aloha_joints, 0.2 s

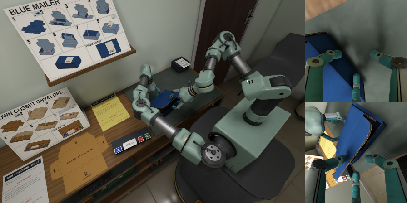R joints 119 12 -96 133 -132 88 94, 392 58 162, 51 29 -81, -83 -7 -55, 48, tips 0 -32 147, 27 16 146, -28 16 147. L joints 94 15 -91 64 -122 114 16, 598 90 57, -5 -1 -100, 100 8 -5, 74, tips 0 45 146, 39 -22 146, -40 -22 146. Torso joints 288. Base. Camera 9 487 862, 52 -36 -77, -63 -77 -6
[1.637, 0.261, -1.585, 1.123, -2.135, 1.989, 0.287, 0.52, 0.000, 0.045, 0.146, 0.039, -0.022, 0.146, -0.040, -0.022, 0.146, 2.070, 0.203, -1.676, 2.329, -2.308, 1.527, 1.643, 0.34, 0.000, -0.032, 0.147, 0.027, 0.016, 0.146, -0.028, 0.016, 0.147, 0.288, 0.000, 0.000, 0.000]

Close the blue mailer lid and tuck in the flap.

[1.636, 0.262, -1.585, 1.123, -2.135, 1.989, 0.287, 0.52, 0.000, 0.046, 0.146, 0.039, -0.022, 0.146, -0.039, -0.023, 0.146, 2.079, 0.204, -1.679, 2.328, -2.316, 1.528, 1.643, 0.34, 0.000, -0.032, 0.147, 0.028, 0.016, 0.147, -0.028, 0.016, 0.147, 0.288, 0.000, 0.000, 0.000]
